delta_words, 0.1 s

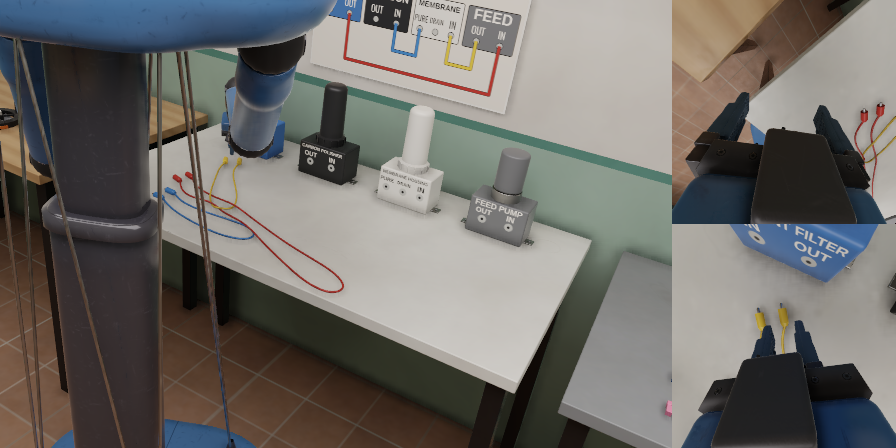R -199 737 1755, -2 91 42, 100 0 6, 31. L -565 707 1617, 8 99 12, 98 -10 19, 94. Base. Camera 1593, 5 48 88, 99 -10 0

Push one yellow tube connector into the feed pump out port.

R down 12 away 4 ccw 1 L right 0 B500500500
